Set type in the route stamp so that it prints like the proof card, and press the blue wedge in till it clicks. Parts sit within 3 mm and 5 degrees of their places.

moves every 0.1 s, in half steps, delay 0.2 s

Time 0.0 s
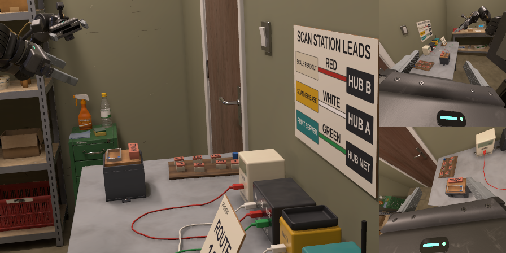C513 R418543627571550550541527413110e323543569 L390525781539508408411531466110e318562858

hold
B500500495
B501500482
R499500498 B501500464
B501500448
R498500495 L502500495 B502500437
B502500430
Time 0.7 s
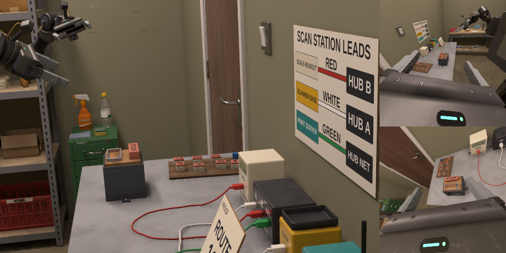C513 R411543617575550543533527410110e311543567 L397525773530508405409531473110e331562856

R499500498 L501500497 B502500432
B502500437
B502500449
B501500464
L500500503 B501500483
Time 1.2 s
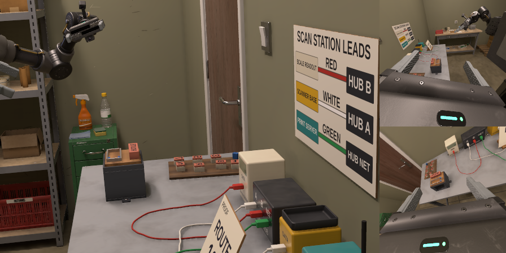C513 R389543595583550526514528405110e284543567 L408525750510509401405531493110e359562846

R503500503 L498498504 B507500502
B520500519
R507500505 L505502506 B536501534
R515502506 B549502545
L518508506 B554502549
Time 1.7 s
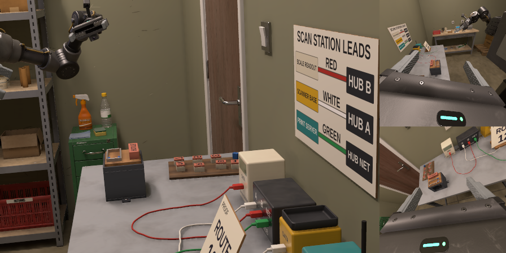C513 R395542596583549526514528405110e289543569 L414524751510509401405531493110e370562846

R509502506 L506504505 B552502547
B542502538
B528501526
hold
R488496491 L491494492
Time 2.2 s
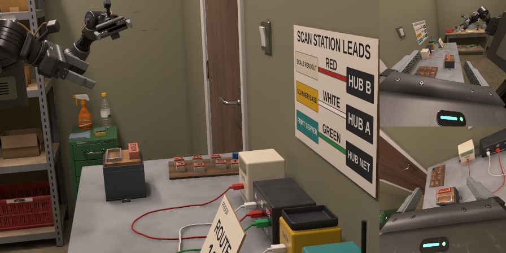C513 R437543618578550538528527408110e333543573 L432526775524508403407530479110e371562860

hold
hold
R505502504
hold
hold
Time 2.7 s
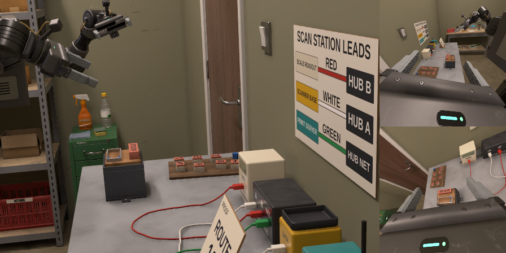C513 R436543616578550538528528408110e333543573 L432525773524509403407531479110e372562860

hold
hold
hold
hold
R512506509
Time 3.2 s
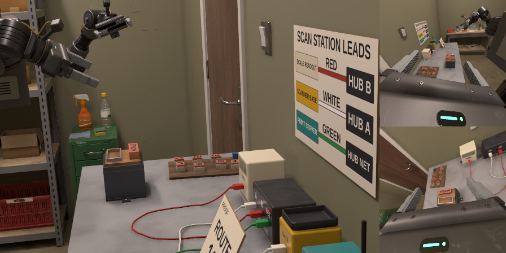C513 R436543616578550538528527408110e333543573 L431525773524509403407531479110e372562860

R522512518500496500500
R538522529497490499500
R552530539497482499500
R568540551495474499500
R577546562493470500500
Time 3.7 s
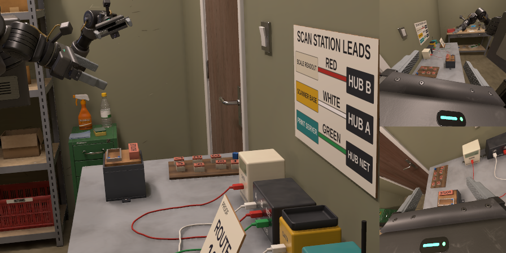C513 R441546621576550541532526409110e338543572 L431525773524508403407531479110e372562860

R582548566492468498500e606490483
R582548566494466497500e611486489
R581548564494466497500
R581550564494466497500
R582548566493464495500
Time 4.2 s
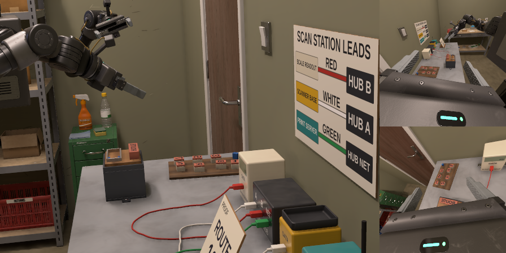C513 R460557636564552557555521419110e362541567 L432525773524509403407531479110e372561860

R579548565494466494500
R582548566494466494500
R581550564494466494500
R581548564494464494500
R581550564496464493460
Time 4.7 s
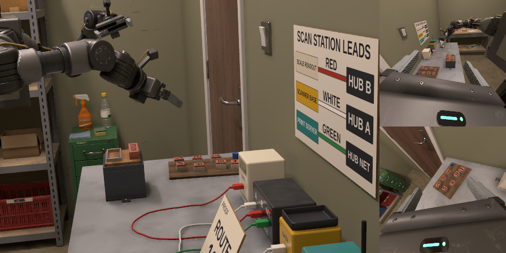C513 R480569652546553571577515438110e390532570 L432525773524509403407531479110e372562860

R581548564496466493460e622478571
R581550564496466493460e622484580
R579552561496466493460
R575562558496466493461
R569570555498466492500
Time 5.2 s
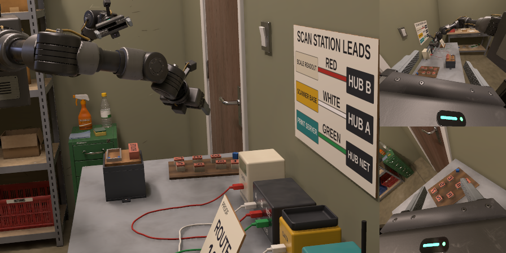C513 R500582668526554580593509464076e421525585 L432525773524509403407531479110e372561860

R561580550498466492500
R551592540498468492500
R541598532498468492500
R524592521499476494500
R512580514498484497500
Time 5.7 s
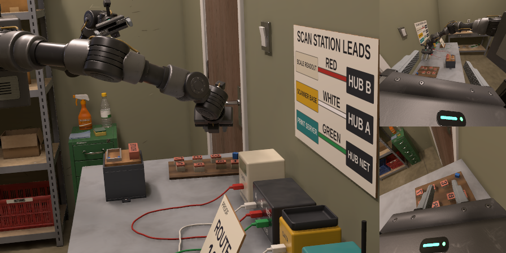C513 R515601680504555583600502493044e446533612 L432525773524509403407531479110e372562860

R505558504499494498500
R503540501
R502522499
R501512502
R500504500
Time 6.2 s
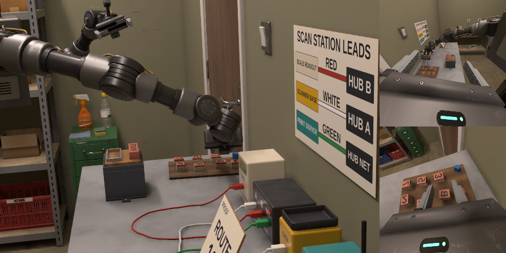C513 R518617683497556583600500503044e452548630 L432525773524509403407531479110e372562860

R500502500
hold
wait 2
R497504499500504500494
R496508500500508500500
R495512499
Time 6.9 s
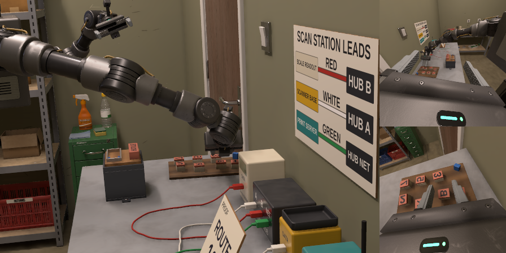C513 R518618683497556583600500503044e452550631 L432525773524508403407531479110e372562860

R495516499500504500500
R497522499
R500526500
R501522502
R500518500
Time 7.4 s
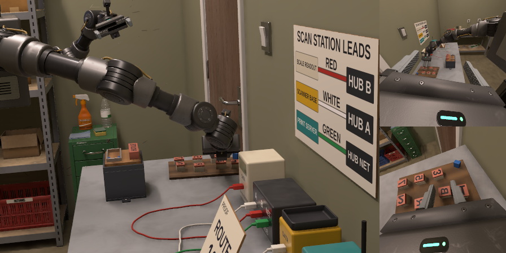C513 R517622683501556583600500499038e451552630 L432525773524508403407531479110e372562860

R500510500
hold
R500502500
hold
R500500500500500500462
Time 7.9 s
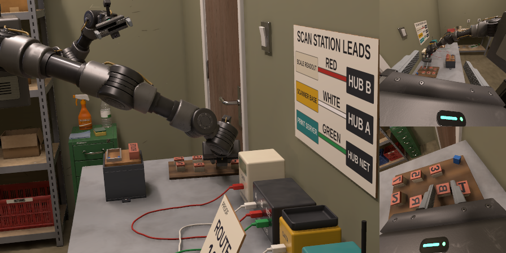C513 R517626683501556583600500499038e451555631 L432525773524508403407531479110e372562860

hold
hold
hold
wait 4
R498486501
R498468501
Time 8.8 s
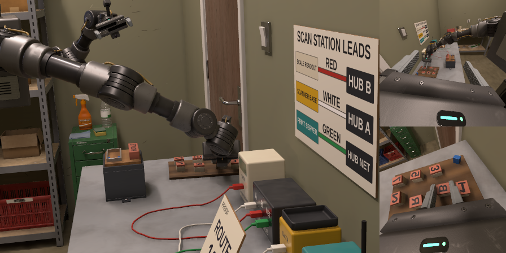C513 R517626683501556583600500499031e451555631 L432525773524508403407531479110e372562860

R496444498
R490426494
R468412484500498500500
R446406474500496500500
R424412461500494500500
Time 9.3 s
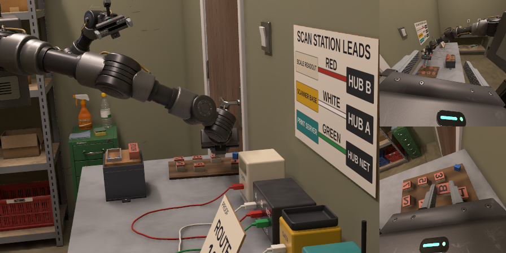C513 R515612682501556583600500499031e449542621 L432525774524508403407531479110e372562860

R412422456501492502500
R404436454501492502500
R401444453501492502500
R398452451e418474418
R397458449500494500500e412490424
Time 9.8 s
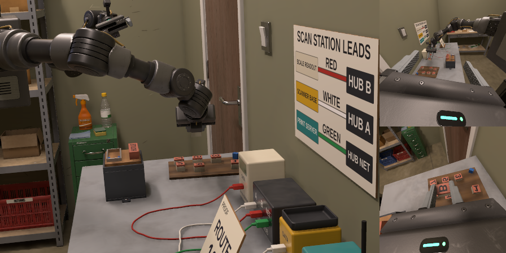C513 R496595672498556583600500503031e438527602 L432525773524508403407531479110e372562860

R393464446500492500500
R390472446501492502500
R390482446501492502500
R390492446
R389500444498492501500
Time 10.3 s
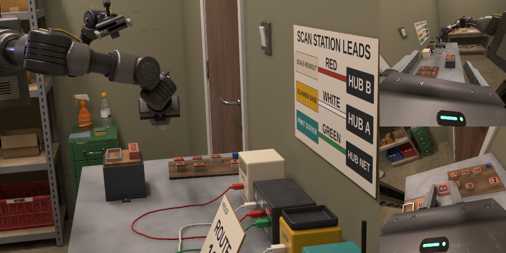C513 R471586659494556583600500507031e417525582 L432525773524508403407531479110e372562860

R390506446499492503500
R406514453
R425522462501496502500
R451526475
R471526486
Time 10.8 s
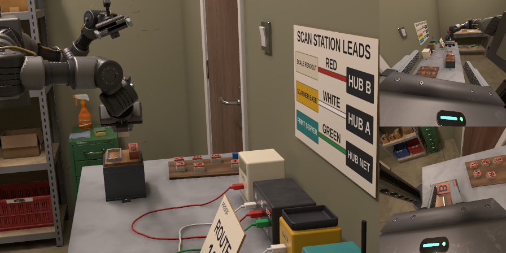C513 R444588646490556582599500512031e389534570 L431525773524508403407531479110e372562860

R487520494
R496512498
hold
R500502500
hold
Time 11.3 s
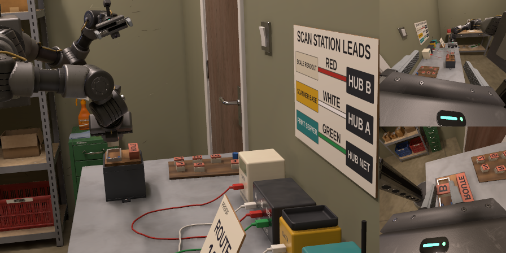C513 R440592644489556582599500513031e387535569 L432525773524508403407531479110e372562860

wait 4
R497500511
R495502524
R493504536
R495508540
R495510535
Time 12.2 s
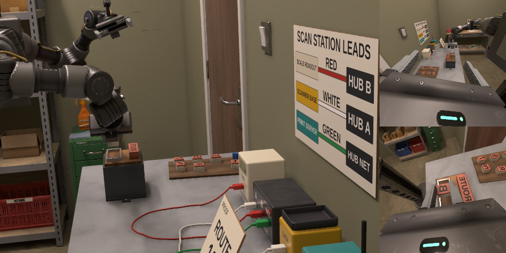C513 R440593646489556582599500513031e387535569 L432525773524509403407531479110e372562860

R495510528
R496514516
R498518508
R499520503
R500518500
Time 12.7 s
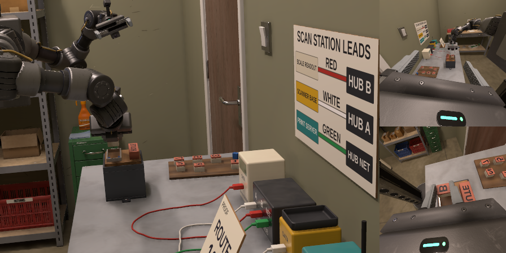C513 R438596654489556582599501513031e390534570 L432525773524508403407531479110e372561860

R500516500
R498516501
R499512503
R499510503
hold
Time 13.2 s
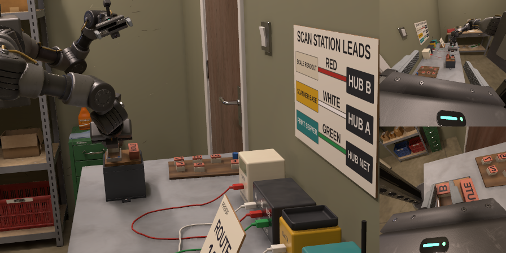C513 R438600654489556582599500513031e391533571 L432525773524508403407531479110e372561860

hold
hold
R500504500498500501510
hold
hold
R500502500
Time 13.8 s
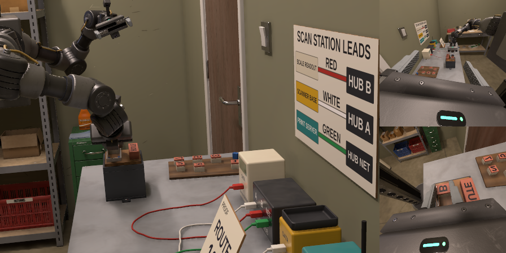C513 R438601654489555583599500513031e392533571 L432525774524508403407531479110e372562860

R500496500
R500484500
R501470502
R511454503497506499500
R527444507495514499500
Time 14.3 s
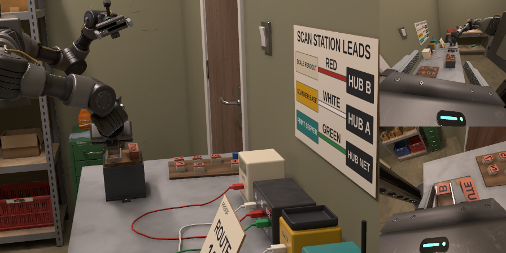C513 R438600654489556582599501513041e392533571 L432525773524508403407531479110e372562860

R544452512490524499500
R556468514487532501500
R566480518487538501500
R567486517487538501503
R569492516485538502500
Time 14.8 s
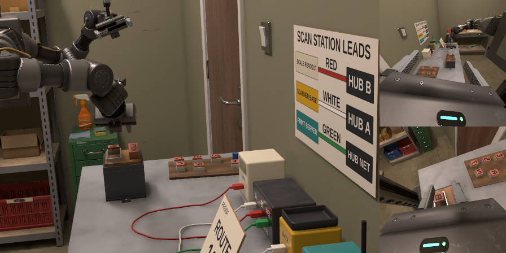C513 R446589656502561579600500498041e390533570 L431525773524508403407531479110e372562860

R569494516483538503500
R567496517484540505500
R566498515487538505500
R566500515487538505500
R566500515487538505500
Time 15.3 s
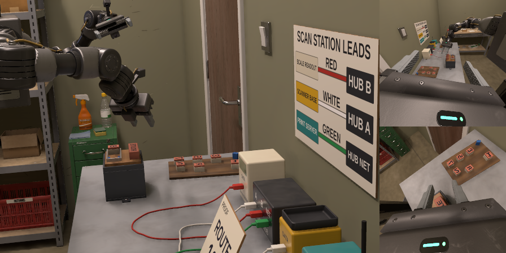C513 R463587660524571566594500466044e400529573 L432525773524508403407531479110e372562860

R565502516486540508500
R563506517487540510500
R559508522487538510500
R556512525489538509500e580466562
R549520529490538510500
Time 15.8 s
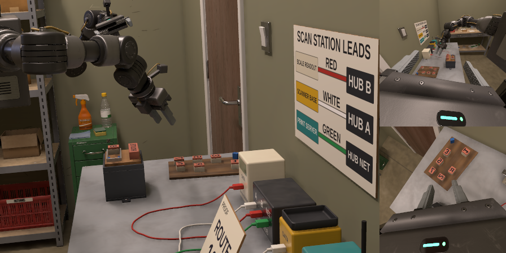C513 R479588664538579547577501437044e417523582 L432525773524509403407531479110e372561860

R542528533490540510500
R523538535491538512500
R505544536491538512500
R489550534492538514500
R483552531495538515500
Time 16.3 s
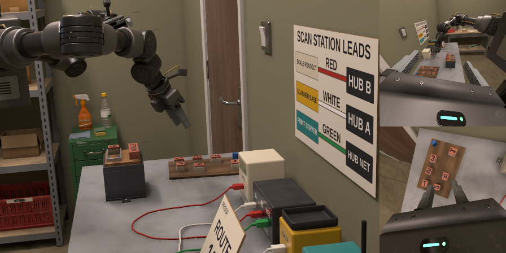C513 R490594672543586527553500415044e436517600 L432525773524509403407531479110e372561860

R482556524495538515500
R484558521495538515500
R486562515495532512500
R489564513498524508500
R492554507500512504500e516526528
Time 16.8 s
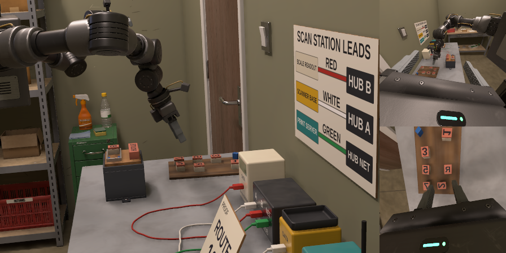C513 R487608680536593507520500402044e450520621 L432525773524509403407531479110e372561860

R498540504
R500522500
R498512501500500500500
R498504501
hold
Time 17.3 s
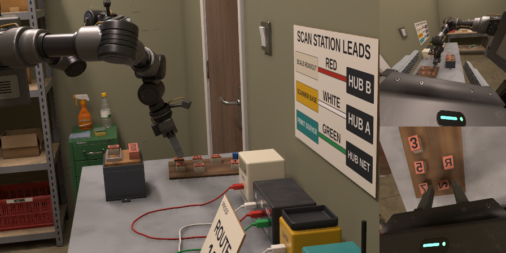C513 R486619681534594504512500401044e452524625 L432525773524508403407531479110e371561860

hold
hold
hold
R502508499
R503520501
R501528502
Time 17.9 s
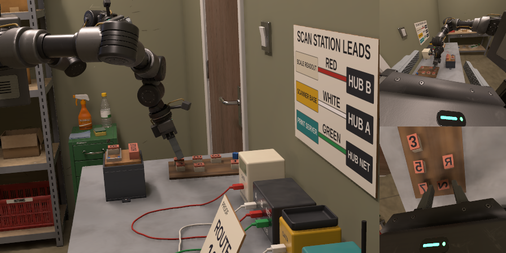C513 R486620681534594504512500401044e452525625 L432525773524508403407531479110e371561860

R501528502
R500524500
R499516498
R499510498
R500506500
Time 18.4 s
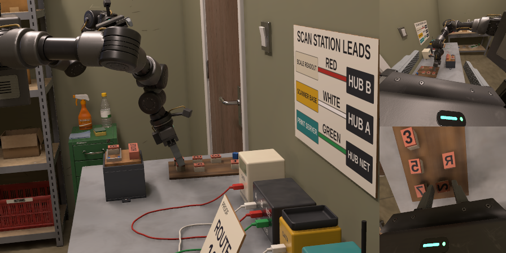C513 R486626681534594504512500401044e453529626 L432525773524508403407531479110e371561860

hold
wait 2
R500498500500500500460
R500498500500500500460
R500500500500500500460
R500500500500500500460
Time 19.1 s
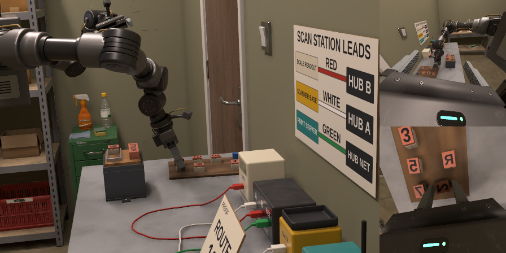C513 R486627681534594504512500401044e453530626 L432525773524508403407531479110e371561860

R499500498500500500490
R499500498500500500490
R500500500500500500490
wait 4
R500486500
R499470498
R497444499500496500500
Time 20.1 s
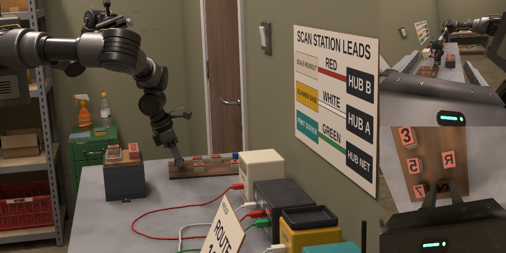C513 R486627681534594504512500401031e453530626 L432525773524508403407531479110e371561860

R494430497500488500500
R489426493500476500500e483452466
R483436487500466500500e474456455
R477444483500458500500
R472450479501456502500
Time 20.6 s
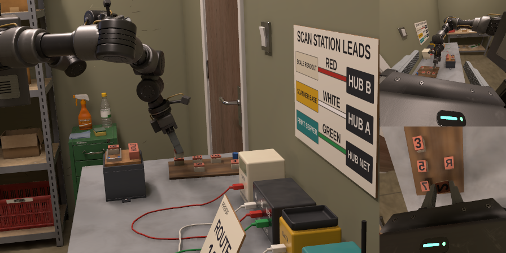C513 R485614680534594507520500402031e451522622 L432525774524508403407531479110e371561860

R469452474501458502500
R465458472500458500500
R461460469500458500500
R461464469500458500500
R460466467498458501500
